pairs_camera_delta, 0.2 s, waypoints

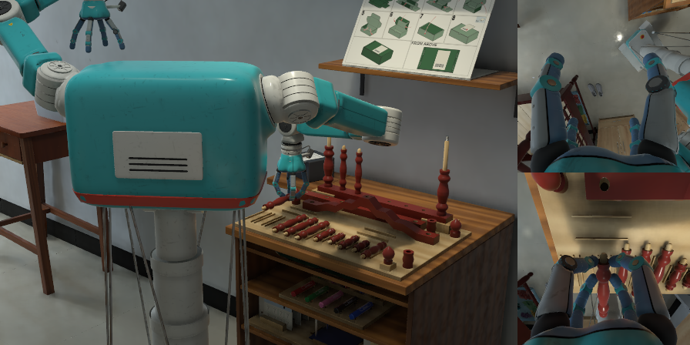R 94 64 2017, 0 95 30, 7 30 -95, 26, tips 0 -19 122, 19 0 122, 0 20 122, -21 0 122. L -462 -362 1986, 1 96 30, 99 2 -11, 126, tips 0 73 123, 73 0 123, 0 -73 123, -73 0 123. Base. Camera 746, -1 -95 -30

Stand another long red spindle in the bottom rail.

R: position x=+2 y=-2 z=+1 rotation rx=+0.8 ry=+0.2 rz=-0.7 grip=-15 thumb thumb_x=+0 thumb_y=+8 thumb_z=-4 index index_x=-12 index_y=+0 index_z=-6 middle middle_x=+0 middle_y=-11 middle_z=-5 ring ring_x=+11 ring_y=+0 ring_z=-5 | L: position x=+0 y=+0 z=+0 | base forward=+0 left=+0 turn_left=+0.0
